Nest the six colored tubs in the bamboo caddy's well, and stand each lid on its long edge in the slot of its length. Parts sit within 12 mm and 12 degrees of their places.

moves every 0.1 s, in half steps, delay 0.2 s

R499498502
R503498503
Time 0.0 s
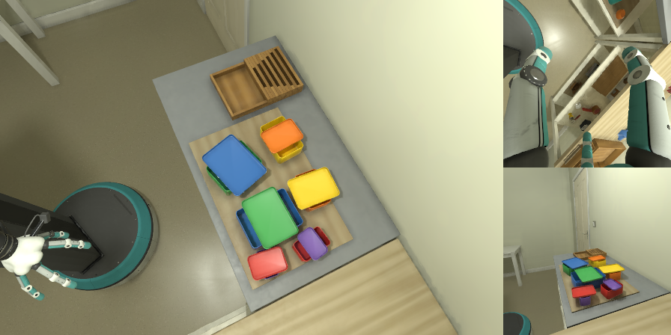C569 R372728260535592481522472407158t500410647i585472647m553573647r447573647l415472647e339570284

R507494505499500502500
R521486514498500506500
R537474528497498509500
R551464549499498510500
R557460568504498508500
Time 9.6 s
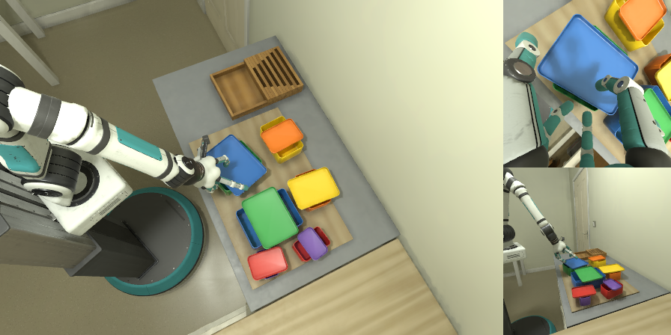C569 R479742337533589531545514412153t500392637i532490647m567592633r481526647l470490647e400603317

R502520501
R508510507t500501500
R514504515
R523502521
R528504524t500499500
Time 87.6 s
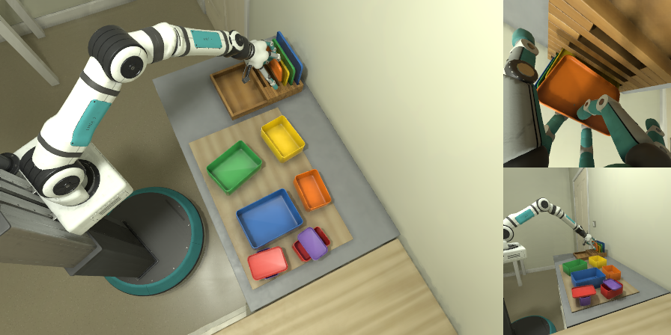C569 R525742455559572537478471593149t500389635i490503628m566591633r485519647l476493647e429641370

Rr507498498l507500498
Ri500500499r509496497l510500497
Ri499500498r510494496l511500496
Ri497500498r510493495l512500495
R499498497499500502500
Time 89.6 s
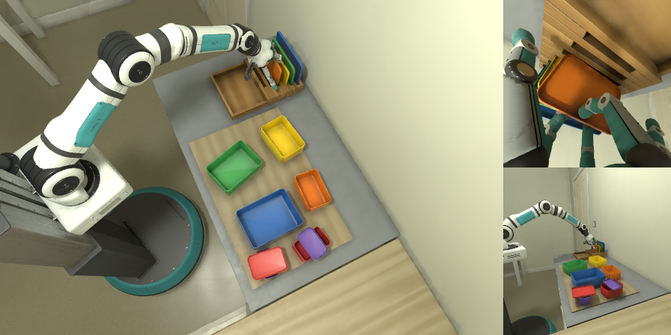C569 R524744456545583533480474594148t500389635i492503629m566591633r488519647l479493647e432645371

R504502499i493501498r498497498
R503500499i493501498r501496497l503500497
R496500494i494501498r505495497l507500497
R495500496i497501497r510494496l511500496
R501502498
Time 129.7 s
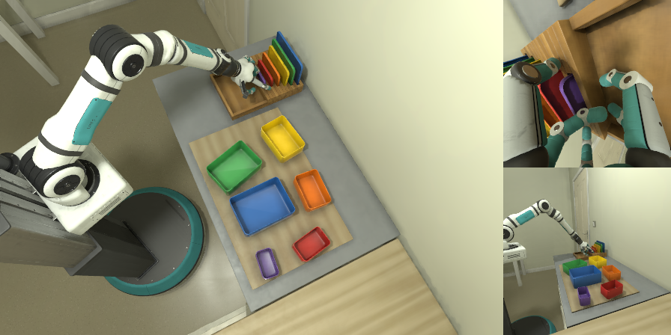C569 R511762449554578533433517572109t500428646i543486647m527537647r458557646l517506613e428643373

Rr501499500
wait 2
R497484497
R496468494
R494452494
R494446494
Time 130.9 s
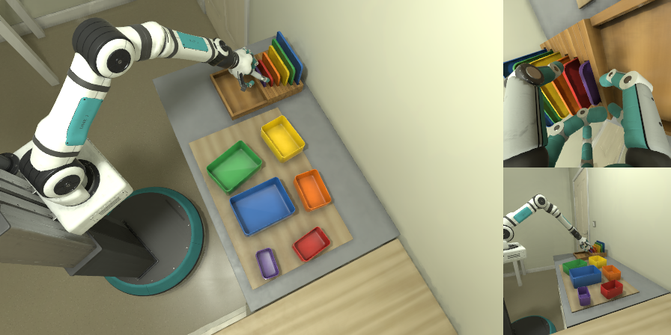C569 R509749448554577533433517572105t500432647i543486647m527537647r460555647l517506613e424635369

hold
Rt500494500i491503501m510514501r496505501l493498511
Rl491497513
Ri490503500m510514500r496506500l490497512
Ri492503499m510514499r496506500l489496512
Rm509512499r496506500l488496511
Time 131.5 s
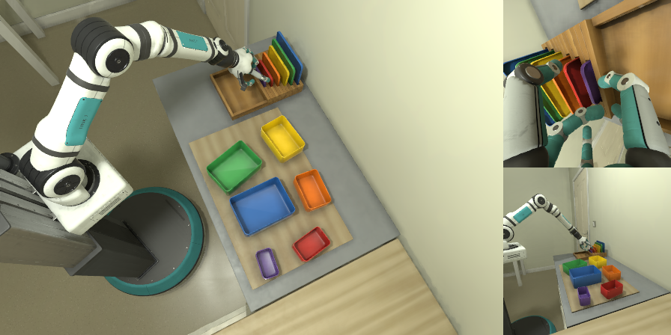C569 R509749448554578533433517572118t500428647i537488648m533546648r457559647l513504621e423634369

Rr496505500l488496511
Rm503504499r496505499l487496510
Rr496505499l486496509
Rr496505499l486495509
Rr497505499l485495508
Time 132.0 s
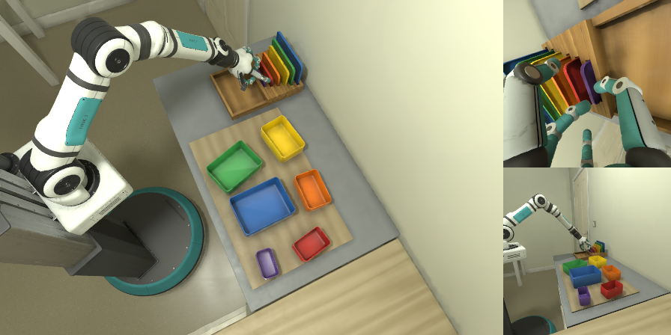C569 R509749448554578533433517572138t500426647i530490647m544561647r452566647l496499637e423634369

Rr497505499l485495507
Rr497504499l484495506
Rl484495505
R501498490r499501499l483495504
R503496478500504500500l483495503
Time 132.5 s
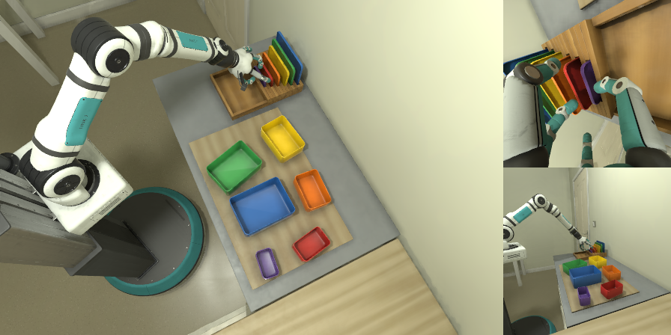C569 R509749448554578533433517572145t500426647i530491647m544561647r446575645l475492649e423634369

R507490454501512503500l483494502
R512484430506522508500l483494501
R516480404516540516500l483494500
R519480390526560524500l483494499
R518480392531572528500l483494497
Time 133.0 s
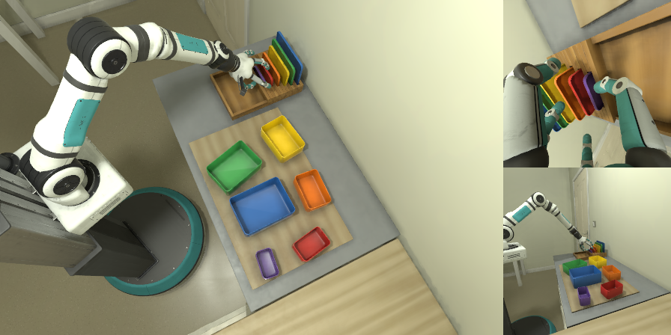C569 R511747439555578529439514578145t500426647i530491647m544561647r445575645l450484654e423630365

R517482402535576527500l483495496
R517484408538578526500l485495496
R517484408538578526500l485495495
R516482410536578525500l486496495
R516482412536578523500l490497495
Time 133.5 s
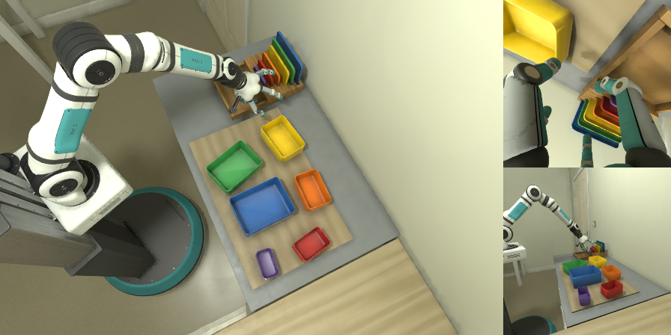C569 R516743412551584519498479598146t500426647i530491647m544561647r445575645l425476651e424622353

R514484412537578521500
R516484412538578519500
R516482412538578519500
R516484412540578520500
R516484412540578518500
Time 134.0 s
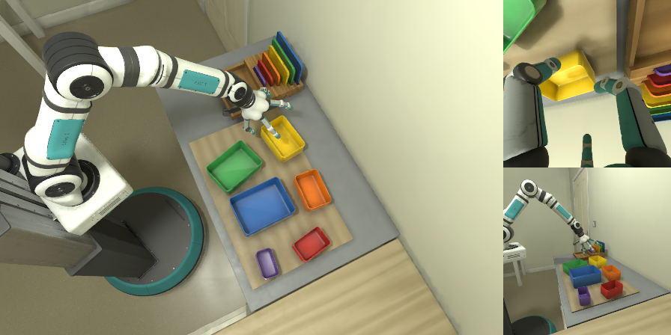C569 R520739389545588515566456561146t500426647i530491647m544561647r445575645l412471645e424618342

R516484412538578518500
R513482414538576518500
R513484414541576516500
R515484414541578516500
R515486414541578516500
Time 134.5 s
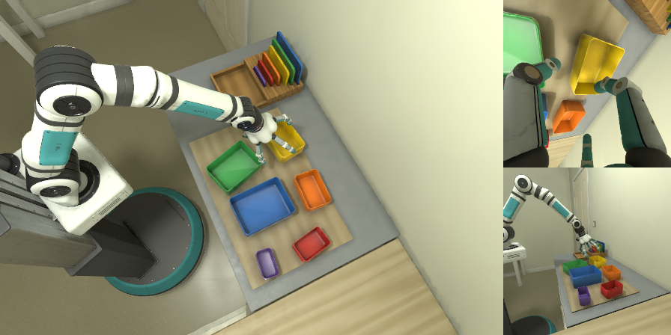C569 R524735366540590517591463484146t500426647i530491647m544561647r445575645l411471645e423614331

R513486414542576514500
R512488409542576513500
R514490399540574512500
R516494393535568510500
R516504406523550508500
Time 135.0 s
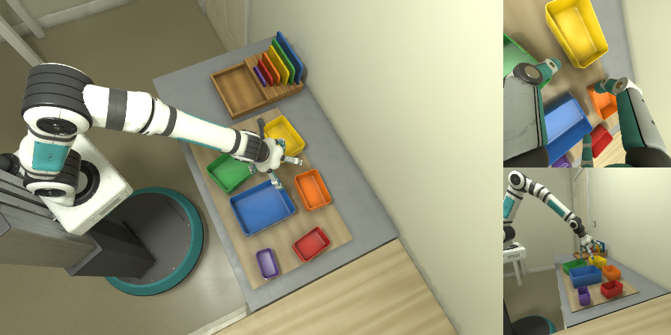C569 R529731343542588523557495418146t500426647i530491647m544561647r445575645l411471645e423613321

R510514427513530505500
R506518458505516504500
R502516482501506503500
R499508496
hold
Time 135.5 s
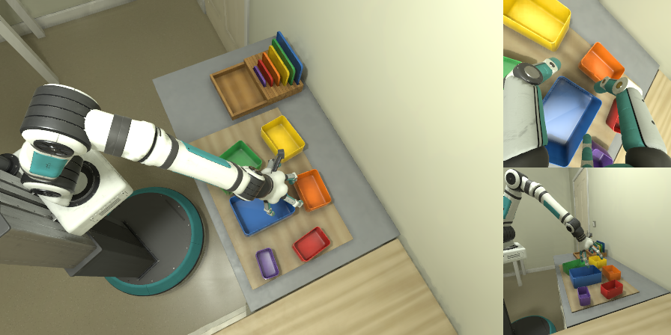C569 R533733322545586523520516403146t500426647i530491647m544561647r445575645l411471645e426615313

hold
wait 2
R497498503
hold
R495498502
hold
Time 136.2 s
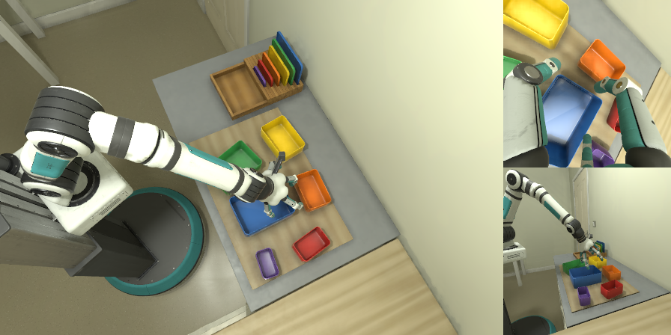C569 R533735321545587523519516403146t500426647i530491647m544561647r445575645l411471645e427615313

hold
hold
R499510496
R500524494
R499534496
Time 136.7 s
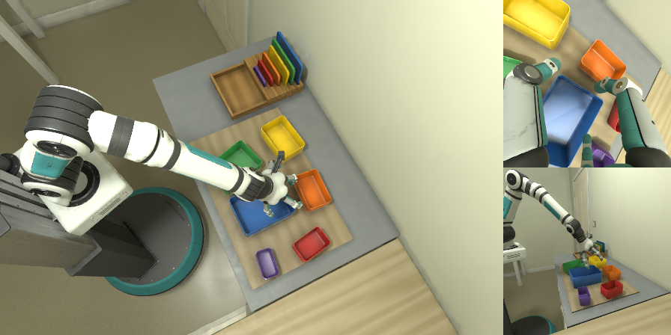C569 R532735322545587523519515403146t500426647i530491647m544561647r445575645l411471645e426615313

R499536497
R498534499
R497528501
R497520501
R498512499
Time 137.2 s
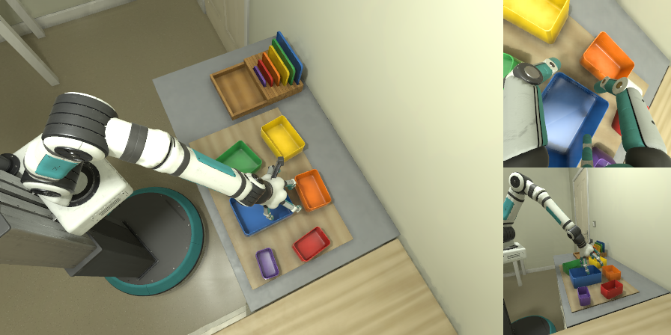C569 R533744321544587523519516403146t500426647i530491647m544561647r445575645l411471645e431619312

R498504499
hold
hold
Rr491512492l486495492
hold
hold
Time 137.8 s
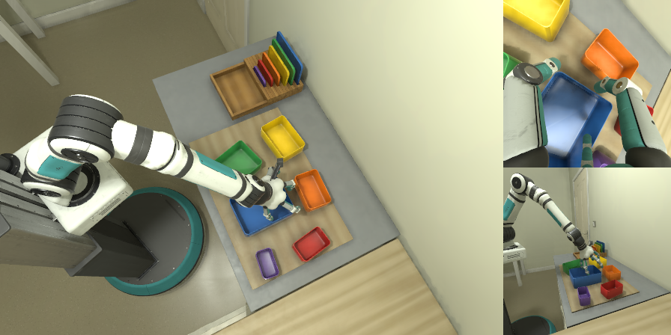C569 R533747321545587523519515403146t500426647i530491647m544561647r445576644l411471644e433620312

Rr495509493l490496493
Rr496512491l491494492
Rr498513491l492492492
Rr501515491l494489492
Rr501515492l494487493
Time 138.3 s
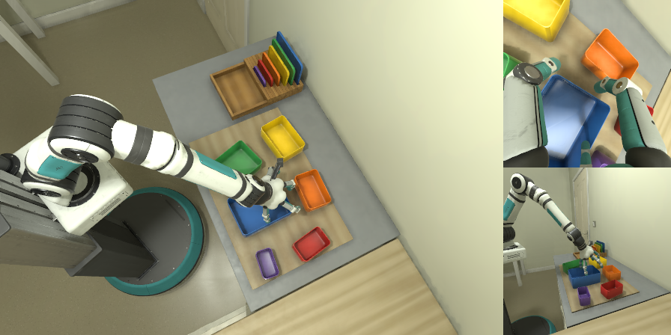C569 R533747321544587523519516403154t500426647i530491647m544561647r435584637l398471638e433620312

Rl493487492
hold
hold
R498488499
R498474499
R495448502
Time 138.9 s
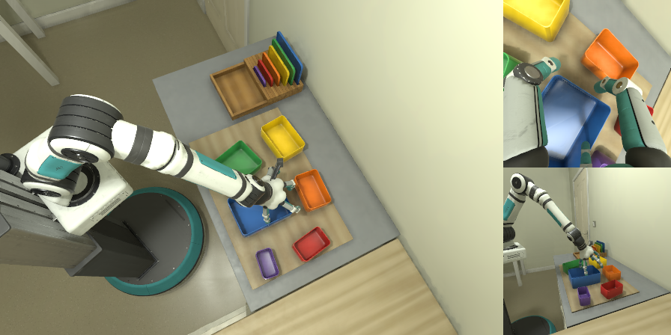C569 R533747321545587523519515403155t500426647i530491647m544561647r434584637l399471638e433620312

R492424510500496500500
R484404535500490500500
R477396562499482502500
R466412592499470502500
R459436613500462500500
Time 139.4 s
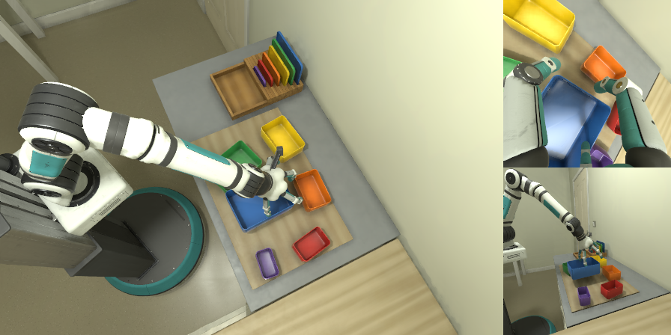C569 R531729326544586525524516404155t500426647i530491647m544561647r434585637l399471638e425614314

R454464626500456500500
R452480632500452500500
R454490634501450503500
R454492634501450503500
R454494634502450501500
